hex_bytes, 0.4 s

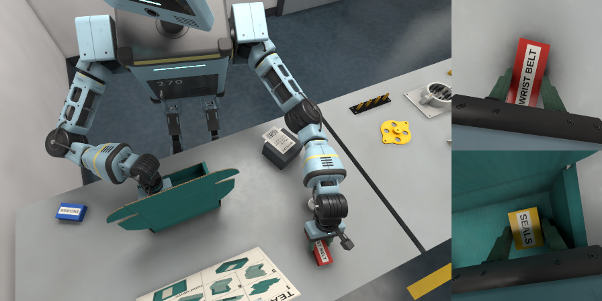R -217 883 261, 14 92 -35, -92 -1 -39, 51. L 321 885 143, 8 93 -35, -98 0 -22, 48. Base. Camera 906, 0 87 50, 100 0 0

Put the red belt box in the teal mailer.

87F8026BC80080080089C87380B6A0800800800AA7800800800
